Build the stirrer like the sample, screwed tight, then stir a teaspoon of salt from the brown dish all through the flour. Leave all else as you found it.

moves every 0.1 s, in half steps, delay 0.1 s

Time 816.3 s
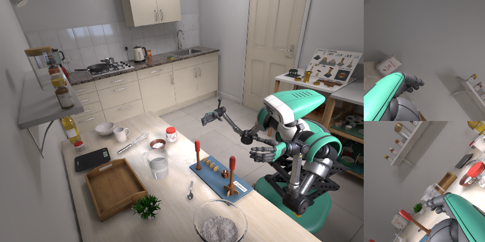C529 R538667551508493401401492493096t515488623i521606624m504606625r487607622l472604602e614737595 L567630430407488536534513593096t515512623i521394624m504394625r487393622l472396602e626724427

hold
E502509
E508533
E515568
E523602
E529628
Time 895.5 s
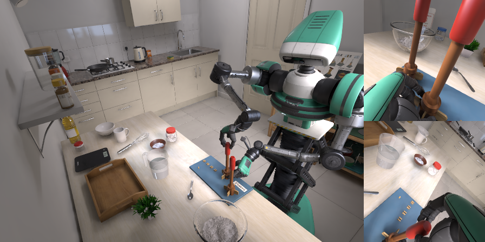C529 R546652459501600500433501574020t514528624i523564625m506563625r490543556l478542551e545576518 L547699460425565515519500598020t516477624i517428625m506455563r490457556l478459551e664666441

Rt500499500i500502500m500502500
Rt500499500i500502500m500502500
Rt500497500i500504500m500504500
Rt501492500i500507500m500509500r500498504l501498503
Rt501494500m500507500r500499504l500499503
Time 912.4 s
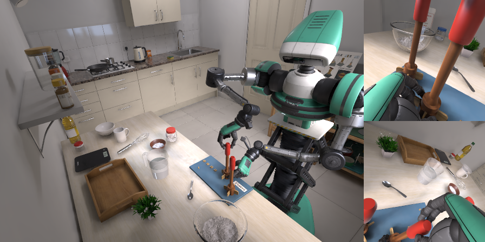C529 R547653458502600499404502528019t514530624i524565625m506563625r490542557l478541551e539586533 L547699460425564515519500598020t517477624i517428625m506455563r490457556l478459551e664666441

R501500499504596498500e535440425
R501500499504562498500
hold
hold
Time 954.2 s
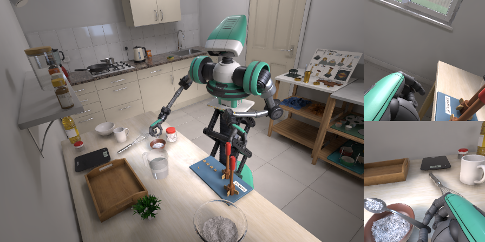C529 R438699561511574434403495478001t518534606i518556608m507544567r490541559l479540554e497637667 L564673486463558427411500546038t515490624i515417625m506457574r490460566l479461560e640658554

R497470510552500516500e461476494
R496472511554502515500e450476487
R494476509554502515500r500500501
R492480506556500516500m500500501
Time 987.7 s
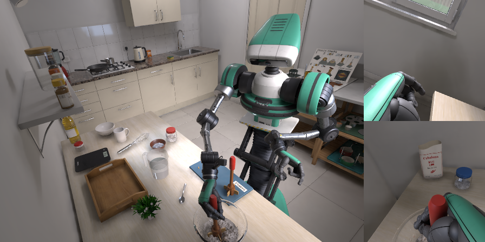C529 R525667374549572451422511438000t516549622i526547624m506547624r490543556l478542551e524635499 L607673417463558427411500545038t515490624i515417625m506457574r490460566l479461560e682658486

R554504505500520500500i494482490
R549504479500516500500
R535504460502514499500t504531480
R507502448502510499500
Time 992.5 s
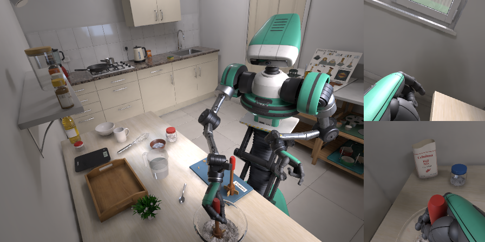C529 R527669370544572446416512447000t515554620i523547624m505539619r490543556l478542551e526634496 L607674417463558427411500545038t515490624i515417625m506457574r490460566l479461560e682658486

R536494533500510503500i494484491e492520526
R549494513501506502500
R551494482502500499500
R540496460502496499500
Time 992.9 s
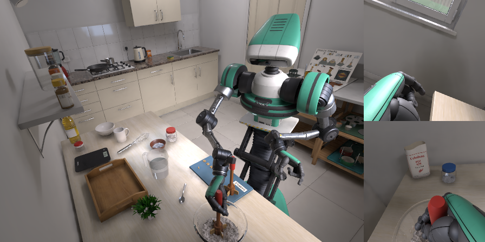C529 R531668377539572442412510454000t515554620i523546624m505539619r490543556l478542551e524638502 L607673417463558427411500545038t515490624i515417625m506457574r490460566l479461560e682658486

R513496446500492500500
R484496447500488500500
R458494466500486500500
R444494491500482500500
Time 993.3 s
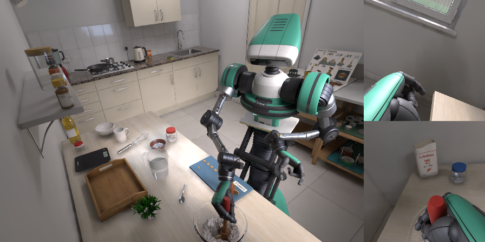C529 R535668368542572445414511449000t515554620i523546624m505539619r490543556l478542551e530634493 L607674417463558427411500545038t515490624i515417625m506457574r490460566l479461560e682658486

R445494523500480500500
R460494547497478500500
R492496560498478501500e449520559
R519498560500478500500
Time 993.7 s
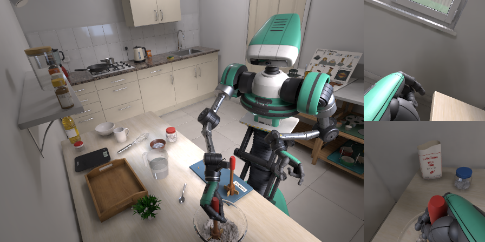C529 R526667370549572451422511438000t515554620i523546624m505539619r490543556l478542551e524632496 L607674417463558427411500545038t515490624i515417625m506457574r490460566l479461560e682658486

R544502537502478499500
R553504508502478499500
R546506479500482500500
R526506464500486500500
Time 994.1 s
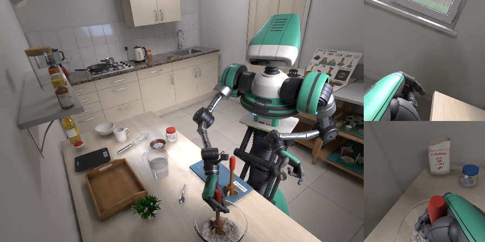C529 R532667379556572459432511427000t515554620i523546624m505539619r490543556l478542551e520635503 L607673418463558427411500545038t515490624i515417625m506457574r490460566l479461560e682658486

R502506466500490500500
R484504475500494500500
R476506491
R477506502500504500500
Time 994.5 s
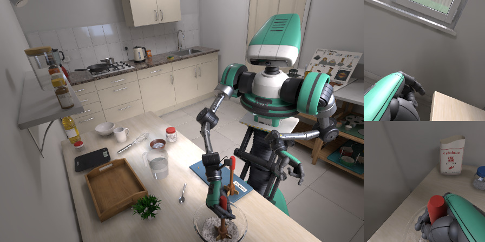C529 R534669372559572464438511422000t515554620i523546624m505539619r490543556l478542551e524631495 L607674417463558427411500545038t515490624i515417625m506457574r490460566l479461560e682658486

R483506510500508500500t502518490i495487494m499494497r500500499
R488502511498512501500m499495497
R495502514498516501500t501514493i496489494m500497498
R501504514500518500500t500514493
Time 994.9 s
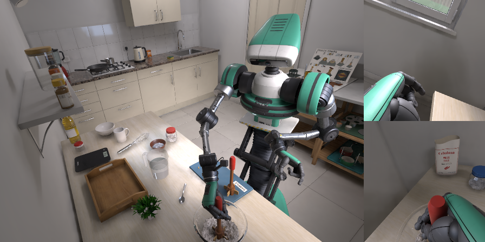C529 R531669373557572461435511425000t515553620i524547624m505539620r490543556l478542551e523632497 L607674417463558427411500545038t515490624i515417625m506457574r490460566l479461560e682658486

R511504512500520500500i496487493e495512516
R519502506500522500500t503515492i498485492
R524500492500522500500t504518490i498483491m499496498
R523500478502522499500t504522487i496483491m499494496
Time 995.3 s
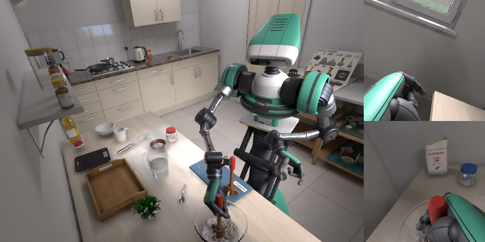C529 R532670375551572453425510435000t513553620i522547624m505539619r490543555l478542551e522635501 L607673417463558427411500545038t515490624i515417625m506457574r490460566l479461560e682658486

R510500466502522499500t504525485i495483491m499492495
R493500463500520500500
R473500473500518500500r500500501
R462498488500514500500t502522487i495484491m499493496
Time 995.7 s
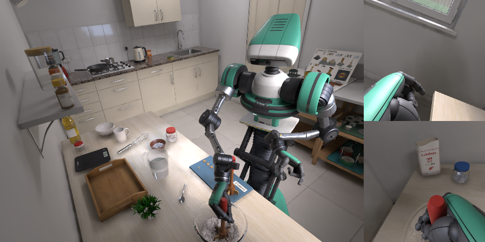C529 R533670369544572446416511447000t514554620i523546624m505539619r490543555l478542551e528634495 L607674417463558427411500545038t515490624i515417625m506457574r490460566l479461560e682658486

R461500511497512500500t503522486m499493495
R471498528t503524485i495483490m499492495
R492500540498502501500
R511500539501496502500e474518536
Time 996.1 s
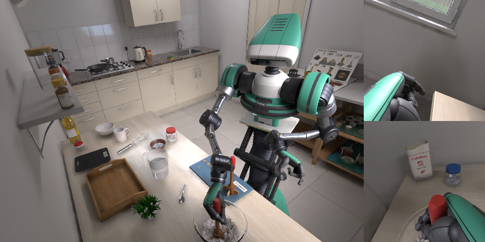C529 R527670370539572442412511454000t514554620i523546623m505538619r490543556l478542551e527635496 L607674417463558427411500545038t515490624i515417625m506457574r490460566l479461560e682658486

R532502526501492502500t502522487i495485492m499493496e485512523
R541500509500488500500t501514492i497489494m500497498r499500499
R541498488502484499500t501517491i496488494m499495497
R530498473502482499500t502521488i495485492m499494496
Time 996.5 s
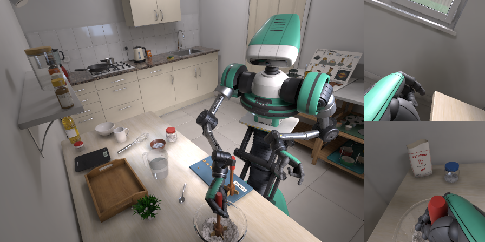C529 R531670376541572444414510450000t514554620i523546623m505538619r490544556l478542551e524638501 L607673417463558427411500545038t515490624i515417625m506457574r490460566l479461560e682658486

R510498463502478499500t504524485i495482490m499492495
R493498463500478500500t503524485i494484491
R488496477t502521488i495486493m499494496
Rt501520489i495487493
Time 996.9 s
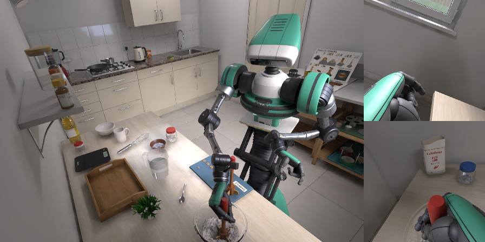C529 R535670370549572452422511438000t515554620i523545623m505538619r490544555l478542551e527633495 L607674417463558427411500545038t515490624i515417625m506457574r490460566l479461560e682658486

R500498500499500498500t502520488
Rt502524485i494484491m499492495
Rm499492494
hold
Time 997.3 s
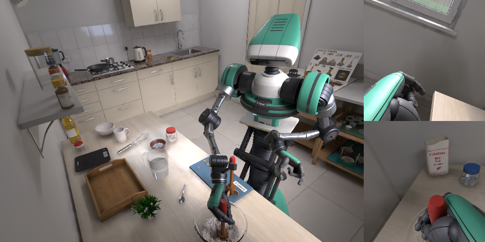C529 R534670369550572452423511437000t515554620i523545623m505538619r490543555l478542551e527632494 L607674417463558427411500545038t515490624i515417625m506457574r490460566l479461560e682658486

hold
hold
hold
hold
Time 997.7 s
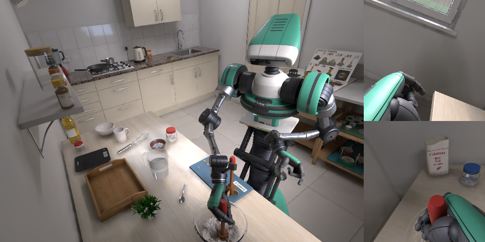C529 R534670369550572452423511437000t514554620i523545623m505538619r490543555l478542551e527632494 L607674417463558427411500545038t515490624i515417625m506457574r490460566l479461560e682658486

hold
hold
hold
hold
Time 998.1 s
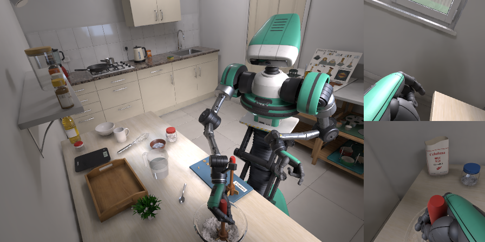C529 R534670369550572452423511437000t514554620i523545623m505538619r490543555l478542551e527632494 L607674417463558427411500545038t515490624i515417625m506457574r490460566l479461560e682658486

hold
hold
hold
hold
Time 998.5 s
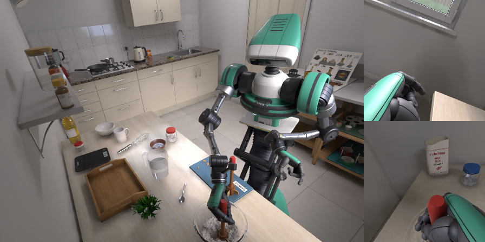C529 R534670369550572452423511437000t514554620i523545623m505538619r490543555l478542551e527632494 L607674417463558427411500545038t515490624i515417625m506457574r490460566l479461560e682658486

hold
hold
hold
hold
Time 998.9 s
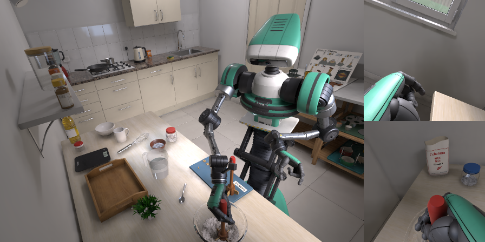C529 R534670369550572452423511437000t514554620i523545623m505538619r490543555l478542551e527632494 L607674417463558427411500545038t515490624i515417625m506457574r490460566l479461560e682658486

hold
hold
hold
hold
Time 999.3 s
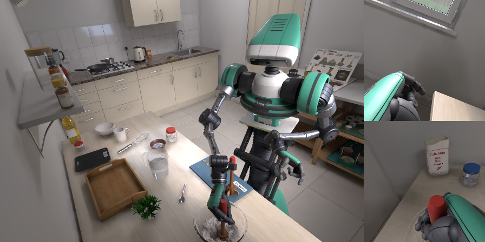C529 R534670369550572452423511437000t514554620i523545623m505538619r490543555l478542551e527632494 L607674417463558427411500545038t515490624i515417625m506457574r490460566l479461560e682658486

hold
hold
hold
hold
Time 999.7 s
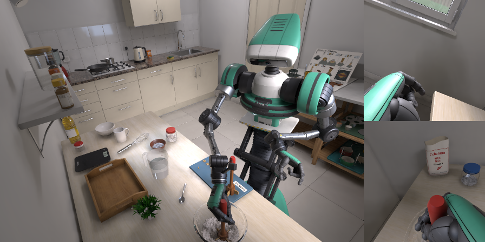C529 R534670369550572452423511437000t514554620i523545623m505538619r490543555l478542551e527632494 L607674417463558427411500545038t515490624i515417625m506457574r490460566l479461560e682658486

hold
hold
hold
hold
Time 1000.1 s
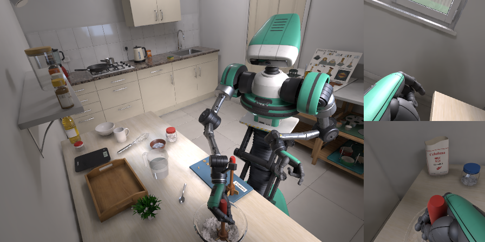C529 R534670369550572452423511437000t514554620i523545623m505538619r490543555l478542551e527632494 L607674417463558427411500545038t515490624i515417625m506457574r490460566l479461560e682658486

hold
hold
Rt502523486
hold
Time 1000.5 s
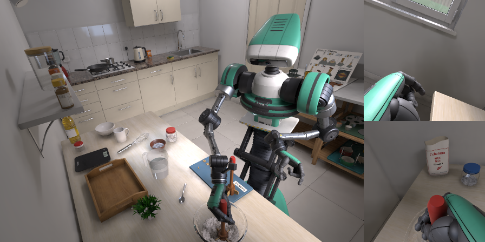C529 R534670369550572452423511437000t514554620i523545623m505538619r490543555l478542551e527632494 L607674417463558427411500545038t515490624i515417625m506457574r490460566l479461560e682658486

hold
hold
hold
hold
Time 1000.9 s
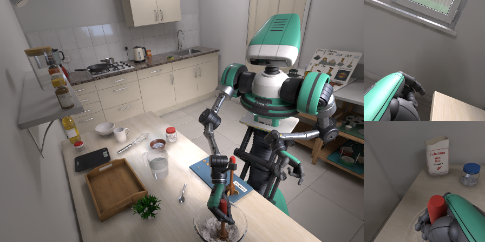C529 R534670369550572452423511437000t514554620i523545623m505538619r490543555l478542551e527632494 L607674417463558427411500545038t515490624i515417625m506457574r490460566l479461560e682658486

hold
hold
hold
hold
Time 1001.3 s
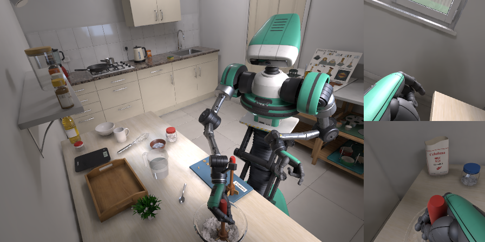C529 R534670369550572452423511437000t514554620i523545623m505538619r490543555l478542551e527632494 L607674417463558427411500545038t515490624i515417625m506457574r490460566l479461560e682658486

hold
hold
hold
hold
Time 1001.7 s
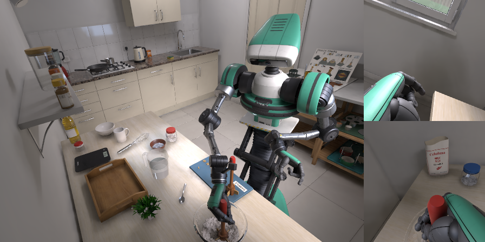C529 R534670369550572452423511437000t514554620i523545623m505538619r490543555l478542551e527632494 L607674417463558427411500545038t515490624i515417625m506457574r490460566l479461560e682658486

hold
hold
hold
hold
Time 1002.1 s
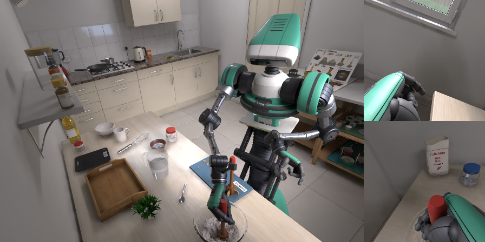C529 R534670369550572452423511437000t514554620i523545623m505538619r490543555l478542551e527632494 L607674417463558427411500545038t515490624i515417625m506457574r490460566l479461560e682658486

hold
hold
hold
hold
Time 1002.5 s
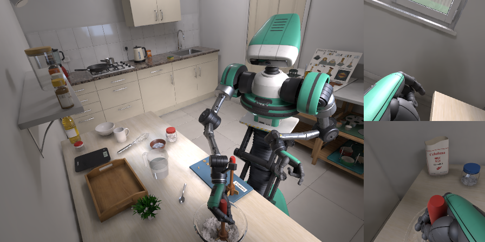C529 R534670369550572452423511437000t514554620i523545623m505538619r490543555l478542551e527632494 L607674417463558427411500545038t515490624i515417625m506457574r490460566l479461560e682658486

hold
hold
hold
hold
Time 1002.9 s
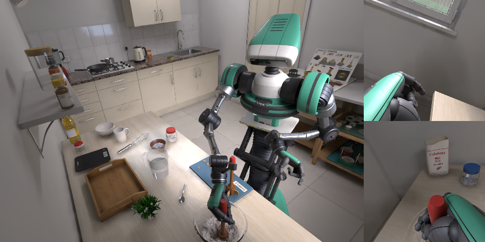C529 R534670369550572452423511437000t514554620i523545623m505538619r490543555l478542551e527632494 L607674417463558427411500545038t515490624i515417625m506457574r490460566l479461560e682658486

hold
hold
hold
hold
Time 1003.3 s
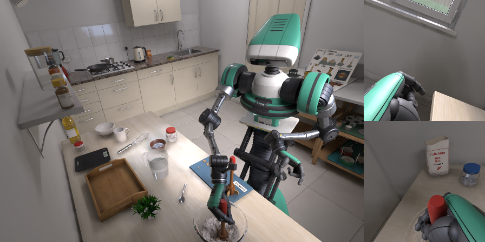C529 R534670369550572452423511437000t514554620i523545623m505538619r490543555l478542551e527632494 L607674417463558427411500545038t515490624i515417625m506457574r490460566l479461560e682658486

hold
hold
hold
Rt501523486
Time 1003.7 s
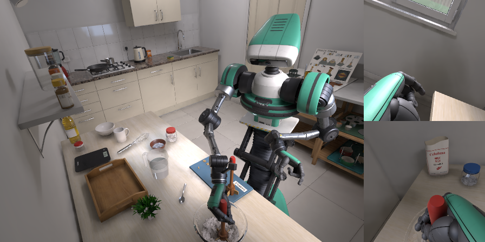C529 R534670369550572452423511437000t514554620i523545623m505538619r490543555l478542551e527632494 L607674417463558427411500545038t515490624i515417625m506457574r490460566l479461560e682658486

hold
hold
hold
hold
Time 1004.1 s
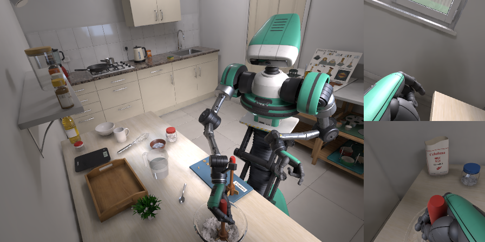C529 R534670369550572452423511437000t514554620i523545623m505538619r490543555l478542551e527632494 L607674417463558427411500545038t515490624i515417625m506457574r490460566l479461560e682658486

hold
hold
R512500516501490502500
R519500536502482503500i494484491
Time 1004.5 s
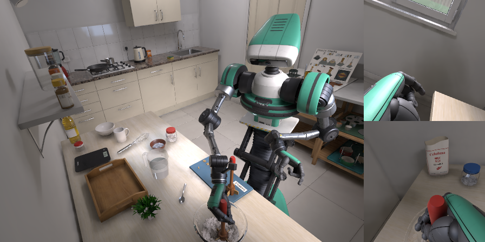C529 R534670369550572452423511437000t514554620i523545623m505538619r490543555l478542551e527632494 L607674417463558427411500545038t515490624i515417625m506457574r490460566l479461560e682658486

R507498547501478502500
R487496544500480500500t500516491i495487493m499495497
R467496529500482500500t500515492m499496498
R457496512502486499500t500519489i495486492m499494496
